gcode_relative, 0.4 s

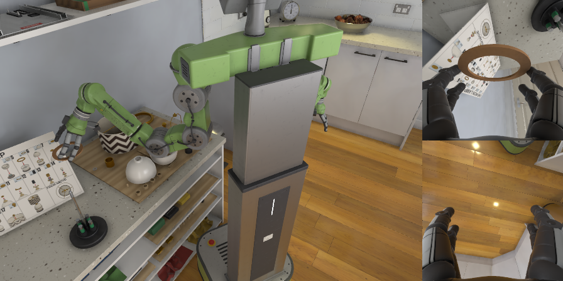R 233 -543 805, 0 0 -100, 71 71 0, 126, tips 18 -74 147, 18 74 147, -18 74 147, -18 -74 147. L 298 668 1036, -4 64 -77, -100 -7 -1, 110, tips 18 65 146, 18 -61 146, -18 -59 147, -18 58 147. Base. Camera -746 500 1734, 73 -32 -61, -42 -91 -3

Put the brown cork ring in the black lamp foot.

T2 G91 G1 X-61.8 Y19.7 Z11.0 A0.2 B0.2 C6.0 S95.4
